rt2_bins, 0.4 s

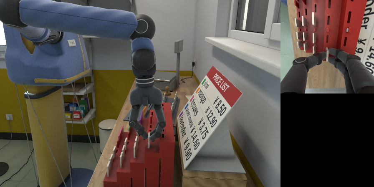R 797 -697 204, 7 1 -100, 98 16 7, 4, tips 0 -14 176, 15 13 178, -15 13 178. Base. Camera 950 -1421 586, -23 92 -30, 97 24 -1

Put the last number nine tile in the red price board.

0 128 139 153 128 128 138 212 128 119 128 128 136 128 128 135 128 128 128 128
